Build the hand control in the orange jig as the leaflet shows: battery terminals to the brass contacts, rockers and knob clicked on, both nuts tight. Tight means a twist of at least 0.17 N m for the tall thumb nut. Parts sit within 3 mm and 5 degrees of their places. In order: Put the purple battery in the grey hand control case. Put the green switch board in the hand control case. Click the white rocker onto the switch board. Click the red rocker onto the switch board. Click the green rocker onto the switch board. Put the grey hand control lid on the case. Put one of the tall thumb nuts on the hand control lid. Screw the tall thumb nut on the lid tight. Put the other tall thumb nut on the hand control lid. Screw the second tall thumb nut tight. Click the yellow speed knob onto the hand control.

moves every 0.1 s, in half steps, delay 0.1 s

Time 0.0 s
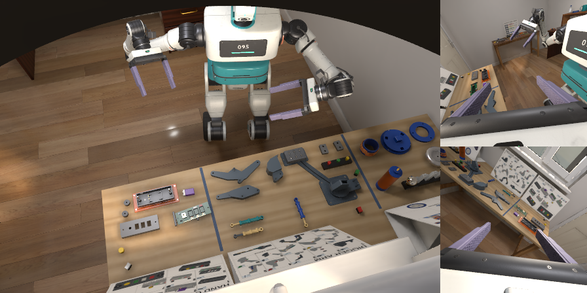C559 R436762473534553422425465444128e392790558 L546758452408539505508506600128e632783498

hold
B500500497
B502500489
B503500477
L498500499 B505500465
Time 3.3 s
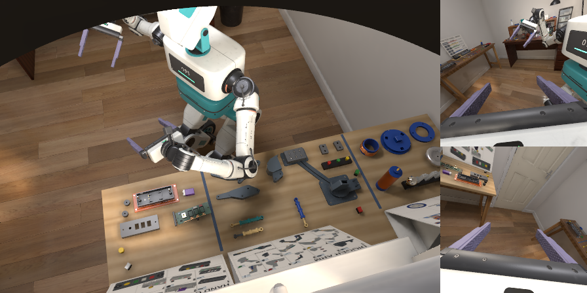C559 R358762510469553421407465513128e387790602 L422758418438539568575506565128e515783390

B566500500
B564500500
B560500500
B554500500
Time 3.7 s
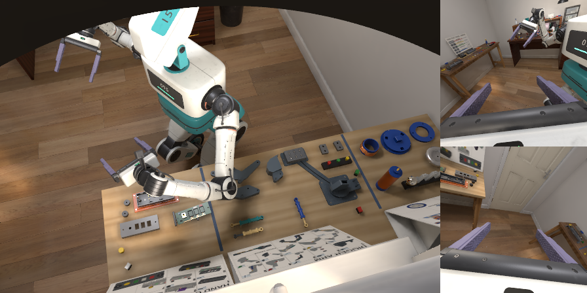C559 R339762489469554421407465512128e368790581 L402758397438539568575506565128e495783370

B547500500
B539500500
B531500500
B521500500
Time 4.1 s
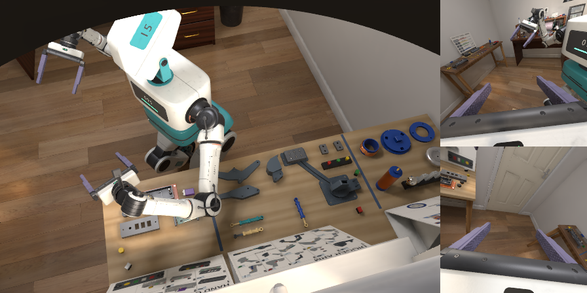C559 R326762476469554421407465512128e355790568 L390758384438539568576506565128e483783357

B511500500
B503500503
B501500510
B501500520
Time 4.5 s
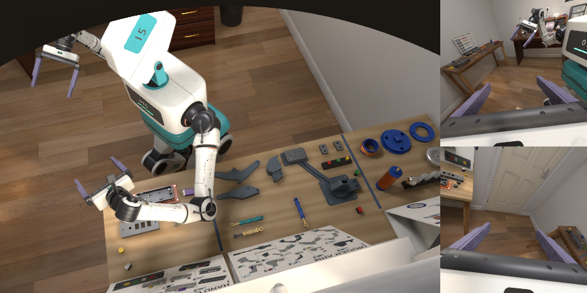C559 R324762473470553421407465511128e352790565 L390758382437539567575506566128e483783355

R499500497 L501500498 B503500530
R501500498 B505501540
R501500498 B506501550
B506500558
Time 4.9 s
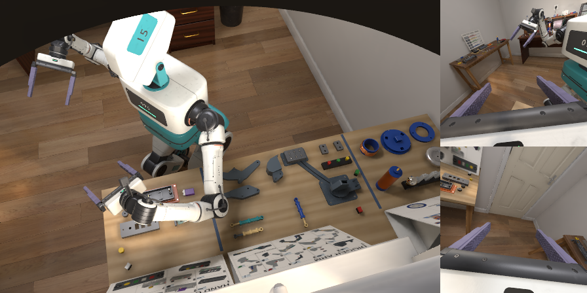C559 R325762456480553418406465500128e342790551 L400758373430539559566506575128e496783358

R501500498 L502500501 B506500564
B507500569
B508501574
L501500498 B508501577
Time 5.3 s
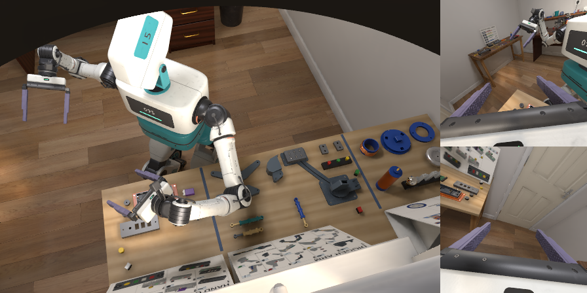C559 R330762428497553416408465481128e327790525 L422758363419539543549506587128e518783368

B508500579
B508500579
B508501577
B507501574
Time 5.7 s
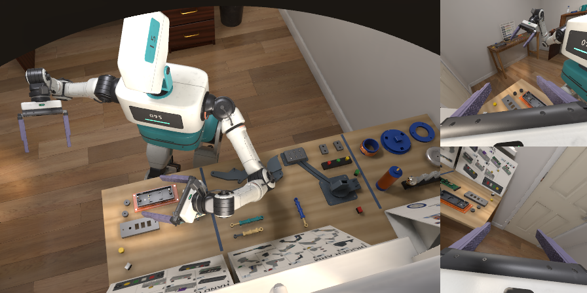C559 R344762399518554417415465459128e317790491 L448758357411539523527506596128e541783385

B507500570
B506500565
B506500558
B505501550
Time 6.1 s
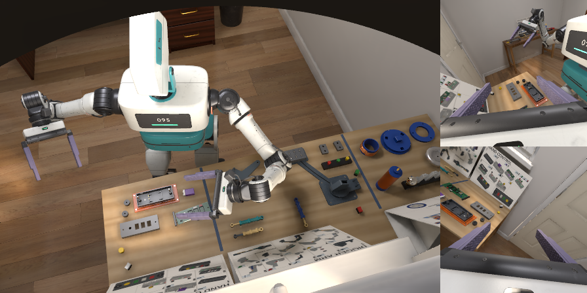C559 R360762377534554423425465443128e315790463 L470758357408539504507506600128e556783403

B504500541
L497500501 B503500531
R497500501 B502500521
R497500501 B501500511
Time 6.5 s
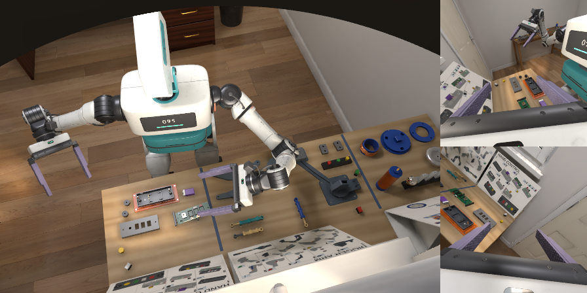C559 R370762367541554426431465436128e317790448 L481758358408539495497506600128e562783413

L498500499
hold
R499500502
hold
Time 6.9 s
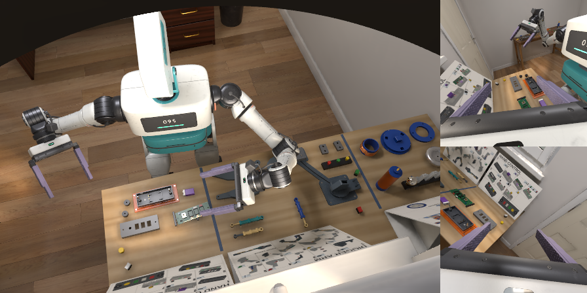C559 R370762367542553426432465436128e317790447 L482758359408539495497506600128e562783413

hold
hold
Re502506490
Re507514477
Re511518466
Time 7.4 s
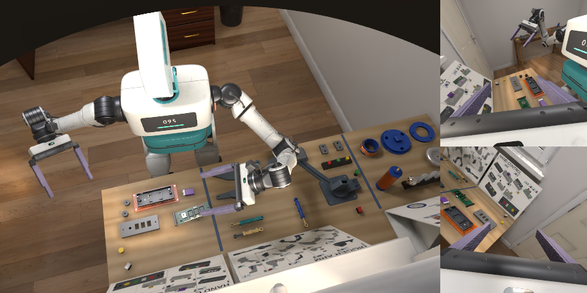C559 R370762367542553426432465436128e318792445 L482758359408539495497506600128e562783413

Re512518462
Re512518462
Re513516460
Re515516459
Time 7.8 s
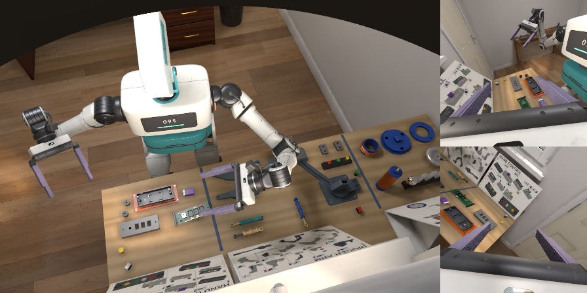C559 R370762367542553426432465436128e321796436 L482758359408539495497506600128e562783413

Re516514457
Re513510466
hold
hold
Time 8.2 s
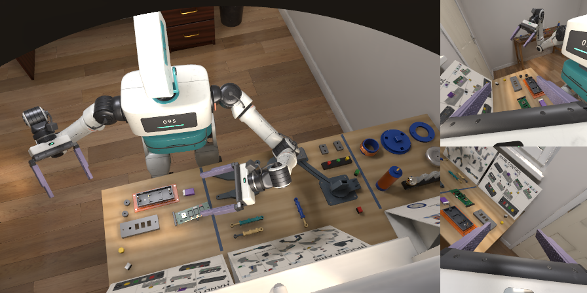C559 R370762367542553426432465436128e323798430 L482758359408539495497506600128e562783413

R512508507503492499460e498498512
R527514514504482500460e493498523
R540520519509474499460e488494532
R550526525511470498500e492496527
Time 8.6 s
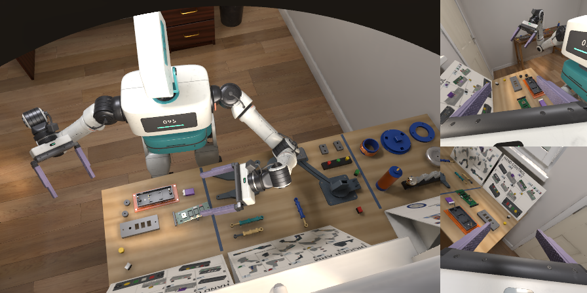C559 R374764369548555432438467429128e322797434 L482758359408539495497506600128e562783413

R553528528511466498500e500502513
R555528529510466497460e504506501
R556528527511466498460
R558530528511466498473
